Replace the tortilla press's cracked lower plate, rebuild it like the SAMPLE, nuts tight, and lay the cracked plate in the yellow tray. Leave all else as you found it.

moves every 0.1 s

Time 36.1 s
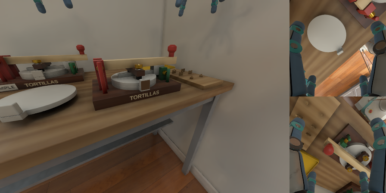C527 R539473345501600499408500461126t500427623i572500623m500572623r428500623e599431306 L438476313500600500592500539126t500573623i573500623m500427623r427500623e400436253 E477528

R500499499 L500498499
R500496499 L501496499
R501491499e501499503 L501491499e500497501
R501484498e502495504 L501484499e499491501
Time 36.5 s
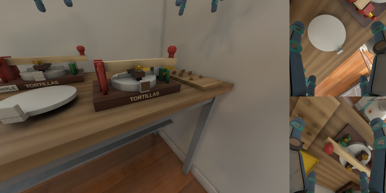C527 R539472345501600499408500461126t500427623i572500623m500572623r428500623e599433306 L438476313500600500592500539126t500573623i573500623m500427623r427500623e401438254 E477528

R501478499e501489503 L500478499e500485501
R500474499e499486503 L500474498e501483500
R500473499e499485503 L500473499e502482500
R500475499e499484502 L501475499e502481500
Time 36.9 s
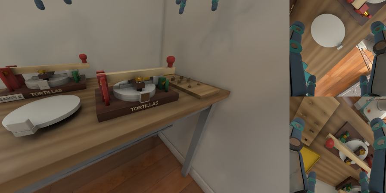C527 R539471345501600499408500461126t500427623i572500623m500572623r428500623e598437308 L438475313500600500592500539126t500573623i573500623m500427623r427500623e401440254 E477528

R501477499e500484501 L501478499e501482500
R500479499e500484501 L501479499e501483500
R500480499e500485502 L500479499e500483500
R500478499e500484502 L500478499e500482500
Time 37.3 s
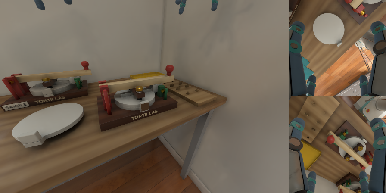C527 R539471345501600499408500461126t500427623i572500623m500572623r428500623e598439309 L438475314500600500592500539126t500573623i573500623m500427623r427500623e401441254 E477528

R501478499e500483502 L500478499e500481500
R501478499e500483502 L501478499e500481500
R500478499e500484502 L501478499e500481500
R500480499e500485502 L500480500e500482500
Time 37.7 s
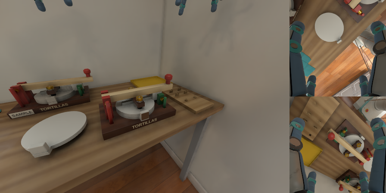C527 R539472345501600499408500461126t500427623i572500623m500572623r428500623e598440310 L438475314500600500592500539126t500573623i573500623m500427623r427500623e402441254 E477528

R500485499e501488502 L500486500e499486501
Re501497503 L500492499e499494501
L501497499
hold
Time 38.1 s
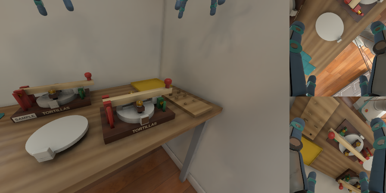C527 R539474345501600499408500461126t500427623i572500623m500572623r428500623e598443311 L438478314500600500592500539126t500573623i573500623m500427623r427500623e401443255 E477528

hold
hold
hold
E512501
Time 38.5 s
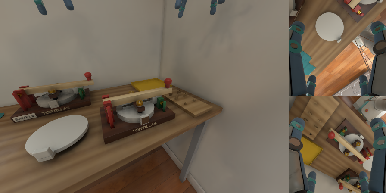C527 R539474345501600499408500461126t500427623i572500623m500572623r428500623e598443311 L438477314500600500592500539126t500573623i573500623m500427623r427500623e401443255 E477528

L500498499 E538504
E571507
E598510
E611511
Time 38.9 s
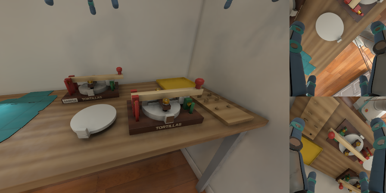C529 R573473328500600499400500491126t500427623i572500623m500572623r428500623e619442277 L468476328500600500600500509126t500573623i573500623m500427623r427500623e415442283 E495529

E604511
E580508
R500498499
hold
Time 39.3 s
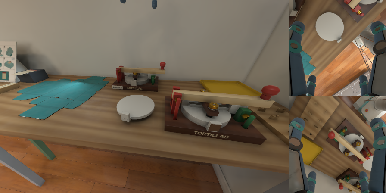C531 R602472298500600499403500524126t500427623i572500623m500572623r428500623e629441235 L503476333500600500597500477126t500573623i573500623m500427623r427500623e438441307 E514531

hold
hold
hold
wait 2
R491506497500497500500
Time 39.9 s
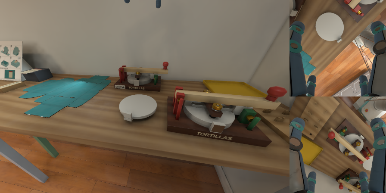C531 R603472297500600499403500524126t500427623i572500623m500572623r428500623e629441233 L504476333500600500597500475126t500573623i573500623m500427623r427500623e439441308 E514531

R482515496500493500500
R473522496500489500500
R467528495500487500500
R464531494500486500500
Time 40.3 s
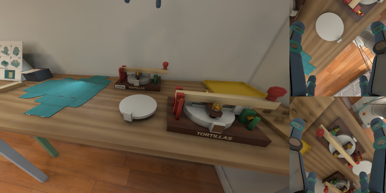C531 R592482295500600499401500510126t500427623i572500623m500572623r428500623e629444235 L504476333500600500597500475126t500573623i573500623m500427623r427500623e439441308 E514531

R463532494501485500500
R463532494501485500500
R463532494500485500500
R463532494500485500500
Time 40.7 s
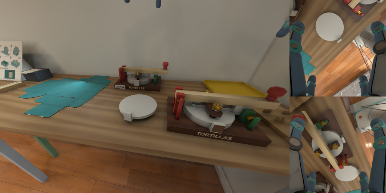C531 R574499293501600500401501484126t500427623i572500623m500572623r428500623e627450242 L504476333500600500597500475126t500573623i573500623m500427623r427500623e439441308 E514531

R463532495500485500500
R463532494500485501500
R463532494500485501500
R463532494500486500500
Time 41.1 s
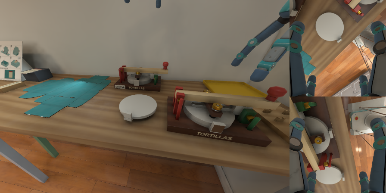C531 R558514291500600499408500462126t500427623i572500623m500572623r428500623e621457253 L504476333500600500597500475126t500573623i573500623m500427623r427500623e439441308 E514531

R463532494500486500500
R463532494500485500500
R464532495501485500500
R465530495501486500500
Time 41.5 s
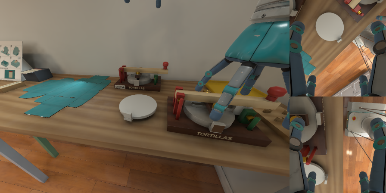C531 R543527289501600500417500444126t500427623i572500623m500572623r428500623e610466263 L504476333500600500597500475126t500573623i573500623m500427623r427500623e439441308 E514531

R468527495500487501500
R475521496500490501500
R484514497500494500500
R492506498501497500500
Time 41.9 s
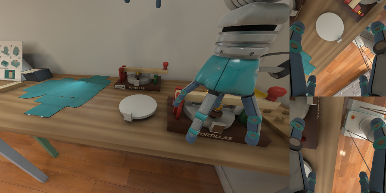C531 R532537287500600500427500432126t500427623i572500623m500572623r428500623e601473269 L504476333500600500597500475126t500573623i573500623m500427623r427500623e439441308 E514531

hold
hold
R500498499
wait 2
R500497498
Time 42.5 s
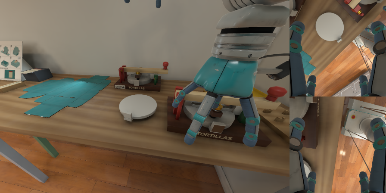C531 R532537287500600500427500432126t500427623i572500623m500572623r428500623e601474269 L504476333500600500597500475126t500573623i573500623m500427623r427500623e439441308 E514531

hold
hold
hold
R499496499 L500496499
R500489499e500497499 L500489499e500494501
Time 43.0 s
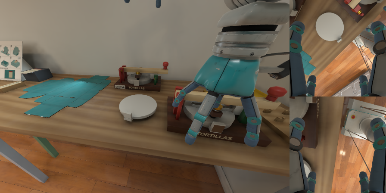C531 R532536287500600500427500432126t500427623i572500623m500572623r428500623e601473269 L504475333500600500597500475126t500573623i573500623m500427623r427500623e439441308 E514531

R500481499e500496498 L500481498e500487501
R499479499e500494498 L500478498e500483501
R500482498e500495498 L499482498e500485501
R500488499e500500498 L499488499e500491501
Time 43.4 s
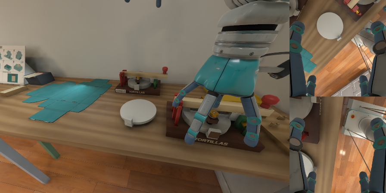C531 R532537287500600500427500432126t500427623i572500623m500572623r428500623e601479268 L504475332500600500597500475126t500573623i573500623m500427623r427500623e439443308 E514531

Re499505499
hold
hold
hold
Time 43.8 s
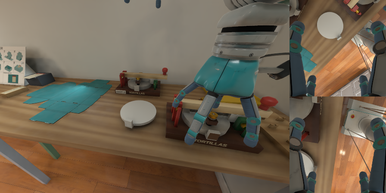C531 R531537287500600500427500432126t500427623i572500623m500572623r428500623e601481268 L504476333500600500597500475126t500573623i573500623m500427623r427500623e439443308 E514531

L500498499
R500498499 B498500503
B490500514
B480499531
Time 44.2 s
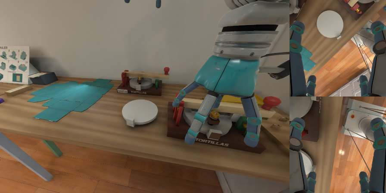C531 R531537287500600500427500432126t500427623i572500623m500572623r428500623e602481267 L504476333500600499597500475126t500573623i573500623m500427623r427500623e440443309 E514531

R498497496 L497496495 B470500546
L497496495 B462501557
R499498499 L499498497 B458501569
R499499500 B457502577
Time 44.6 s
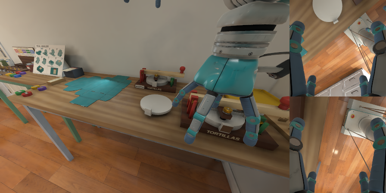C531 R531537287500600501427500432126t500427623i572500623m500572623r428500623e603481269 L504475333500600500597500475126t500573623i573500623m500427623r427500623e441443312 E514531

B459503578
L500499501 B464504577
B472506569
B483508555
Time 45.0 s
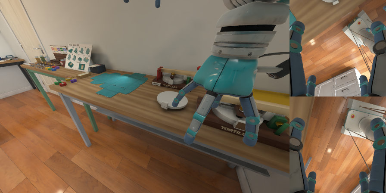C531 R531537287500600501427500432126t500427623i572500623m500572623r428500623e602481268 L504475333500600500597500475126t500573623i573500623m500427623r427500623e441443311 E514531

hold
R501500502 L501501503 B499509516
L503500501 B500509492
R502498497500500500500 B501509477
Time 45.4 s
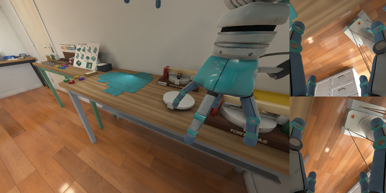C531 R531537287500600500427500432126t500427623i572500623m500572623r428500623e601481268 L504476333500600499597500475126t500573623i573500623m500427623r427500623e438443308 E514531

B501509464
L500498499 B501508455
R501500500 B501507449
B501505442
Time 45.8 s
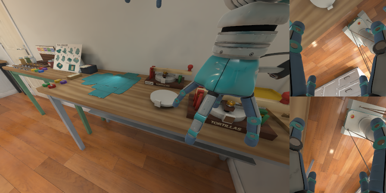C531 R532537287500600500427500432126t500427623i572500623m500572623r428500623e600481271 L504475333500600500597500475126t500573623i573500623m500427623r427500623e437443307 E514531

B501504436
R500498499 B501501433
L500499500 B502499429
B502497424
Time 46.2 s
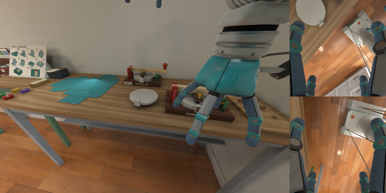C531 R532537287500600500427500432126t500427623i572500623m500572623r428500623e600481271 L504475333500600500597500475126t500573623i573500623m500427623r427500623e437443307 E514531

B501495421
L500499499 B500492422
B500488424
L501499500 B501486424
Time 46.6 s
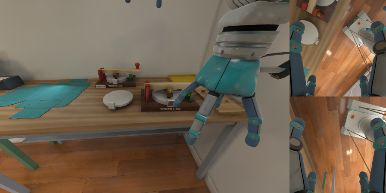C531 R532537287500600500427500432126t500427623i572500623m500572623r428500623e602481268 L504475333500600500597500475126t500573623i573500623m500427623r427500623e440443309 E514531

B501483426
B501480432
B501478436
B502475439
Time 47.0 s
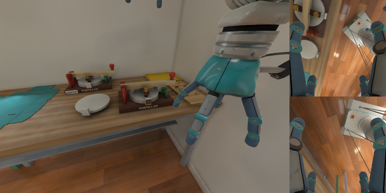C531 R532537287500600500427500432126t500427623i572500623m500572623r428500623e601481271 L505475333500600500597500475126t500573623i573500623m500427623r427500623e438443307 E514531

B503473445
B503471455
R500499500 L499499500 B503469469
B503467476
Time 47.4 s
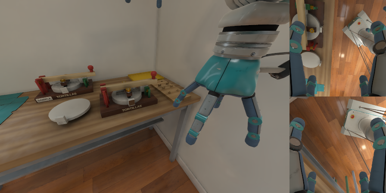C531 R532537287500600500427500432126t500427623i572500623m500572623r428500623e601481267 L505476333500600500597500475126t500573623i573500623m500427623r427500623e440443308 E514531

B502466482
B501465492
L498498498 B502465496
B507465504
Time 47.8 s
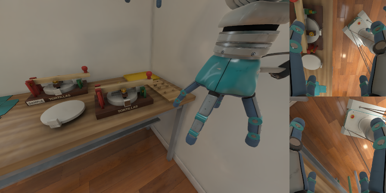C531 R532537287500600500427500432126t500427623i572500623m500572623r428500623e601481269 L504475332500600500597500475126t500573623i573500623m500427623r427500623e439443308 E514531

R500499500 B515464527
L500500502 B523465554
B529466574
R497499501 L497500502 B534469588
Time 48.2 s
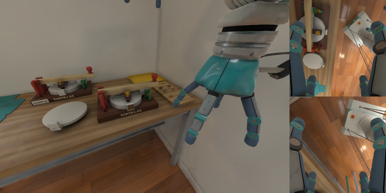C531 R532537287500600500427500432126t500427623i572500623m500572623r428500623e602481264 L504475333500600500597500475126t500573623i573500623m500427623r427500623e441443308 E514531

L499499500 B538472595
B540476597
L499499501 B540479598
B539482594
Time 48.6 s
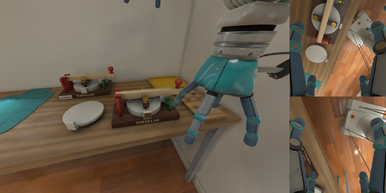C531 R531537287500600500427500432126t500427623i572500623m500572623r428500623e601481268 L504476333500600500597500475126t500573623i573500623m500427623r427500623e439443308 E514531

R499499499500499500500 B536485585
B531487575
B524489563
R500498498 B516491549
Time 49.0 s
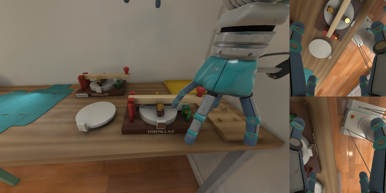C531 R531537287500600500428500431126t500427623i572500623m500572623r428500623e601481265 L504476333500600499597500475126t500573623i573500623m500427623r427500623e440443308 E514531

L499497496
hold
R501498497500501500500 L502498497
hold
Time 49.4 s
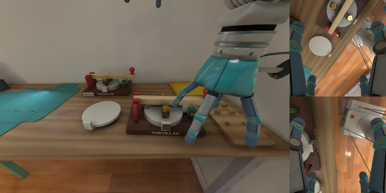C531 R531537287500600500427500432126t500427623i572500623m500572623r428500623e601481268 L504475333500600500597500475126t500573623i573500623m500427623r427500623e439443309 E514531

hold
hold
hold
hold
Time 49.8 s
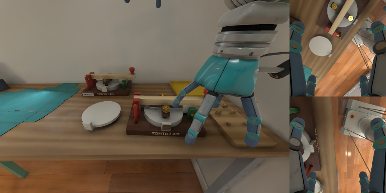C531 R531537287500600500427500432126t500427623i572500623m500572623r428500623e601481268 L504475333500600500597500475126t500573623i573500623m500427623r427500623e439443309 E514531

hold
R500499500
R500501499t500506500i494500500m500494500r506500500 L501502499500499500500t500494500i494500500m500506500r506500500 B500500500
R500507500t500512500i488500500m500488500r512500500 L505512498500494500500t500488500i488500500m500512500r512500500e501501500
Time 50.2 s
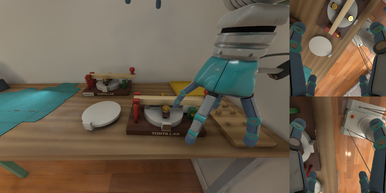C531 R532537287500600500427500432126t500429623i571500623m500571623r429500623e601481268 L504476333500600500597500476126t500571623i571500623m500429623r429500623e439443308 E514531

R499513500t500511500i489500500m500489500r511500500 L510523497500490500500t500488500i488500500m500512500r512500500e504503500
R499516502t500509499i490500499m500490499r510500499 L514533499500486500500t500491500i489500500m500511500r511500500e508510502
R500517502t500506500i490500500m500490500r510500500 L517541500500482500500t500494500i489500500m500511500r511500500
R500513501t500505500i489500500m500489500r511500500 L517543499500481500500t500495500i489500500m500511500r511500500
